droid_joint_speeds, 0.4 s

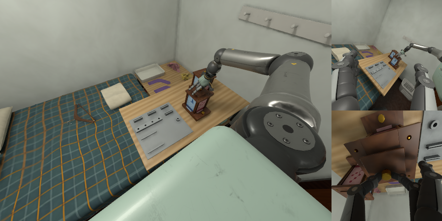R joints 90 82 -108 80 -57 -3 11, 500 -647 249, 26 -11 -96, 22 97 -5, 17, tips 0 -19 144, 23 78 145, 0 16 146, -23 84 143. L joints -8 134 -65 130 77 42 -157, 372 316 559, 51 -85 -9, -78 -51 37, 126, tips 0 76 145, 23 -74 147, 0 -74 147, -23 -74 147. Torso joints 905. Base. Head -35 53. Camera 113 -43 844, 49 -34 -80, -57 -82 0

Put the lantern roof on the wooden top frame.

[-0.01, 0.05, 0.00, 0.10, 0.01, -0.04, 0.03, 0.98, 0.000, 0.000, 0.000, 0.000, 0.000, 0.000, 0.000, 0.000, 0.000, 0.000, 0.000, 0.000, 0.00, 0.00, -0.01, 0.00, 0.00, 0.00, 0.00, 0.00, 0.000, 0.000, 0.000, 0.000, 0.000, 0.000, 0.000, 0.000, 0.000, 0.000, 0.000, 0.000, 0.000, 0.000, 0.000, 0.000, 0.00, 0.00]
